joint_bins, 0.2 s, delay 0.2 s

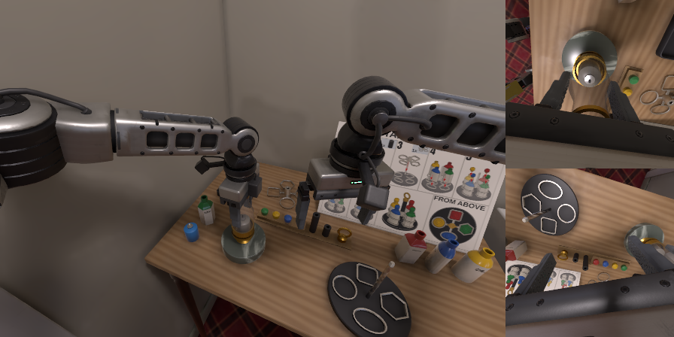R joints 92 51 -81 122 -84 98 -109, 363 -176 225, 0 0 -100, 0 100 0, 110. L joints 98 6 -110 76 103 -74 -51, 476 -13 134, 0 0 -100, 89 -46 0, 57. Torso joints 429. Base. Camera 127 -8 518, 81 -7 -58, -9 -100 0

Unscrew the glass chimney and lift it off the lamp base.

128 128 128 128 128 128 128 255 132 126 122 128 133 132 210 109 128 128 128 128
